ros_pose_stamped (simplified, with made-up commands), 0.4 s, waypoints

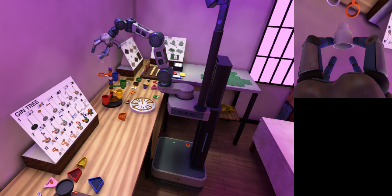R 732 100 420, 60 26 -76, 22 85 47, 72, tips 0 -47 158, 49 0 158, 0 44 157, -44 0 157. Base. Camera 102 1253 802, 18 -84 -51, -97 -23 4
pose: {position: {x: 0.7321, y: 0.0998, z: 0.4197}, orientation: {x: 0.182, y: 0.920, z: 0.199, w: 0.285}}
gripper: {position: 0.0715}
thumb: {thumb_x: 0.0000, thumb_y: -0.0470, thumb_z: 0.1577}
index: {index_x: 0.0488, index_y: 0.0000, index_z: 0.1579}
middle: {middle_x: 0.0000, middle_y: 0.0435, middle_z: 0.1571}
ring: {ring_x: -0.0439, ring_y: 0.0000, ring_z: 0.1570}
base: {forward: 0.0000, left: 0.0000, turn_left: 0.000}

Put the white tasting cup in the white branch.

pose: {position: {x: 0.7387, y: 0.0650, z: 0.4136}, orientation: {x: 0.108, y: 0.929, z: 0.233, w: 0.266}}
gripper: {position: 0.0695}
thumb: {thumb_x: 0.0000, thumb_y: -0.0446, thumb_z: 0.1573}
index: {index_x: 0.0428, index_y: 0.0000, index_z: 0.1570}
ring: {ring_x: -0.0433, ring_y: 0.0000, ring_z: 0.1570}
base: {forward: 0.0001, left: 0.0000, turn_left: 0.000}
